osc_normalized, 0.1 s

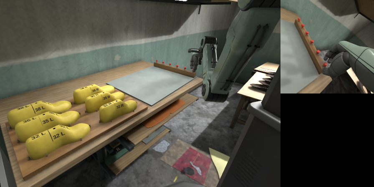R 628 -261 79, 13 -6 -99, 89 -43 14, 28, tips 19 32 149, 31 80 150, 8 79 150, -13 48 79. Base. Camera -256 448 444, 83 -28 -48, -31 -95 2

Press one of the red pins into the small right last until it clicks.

[-0.003, 0.001, -0.011, 0.000, 0.000, 0.000, 0.51, 0.000, 0.000, 0.000, 0.000, 0.000, 0.000, 0.000, 0.000, 0.000, 0.000, 0.000, 0.000, 0.000, 0.000, 0.000]
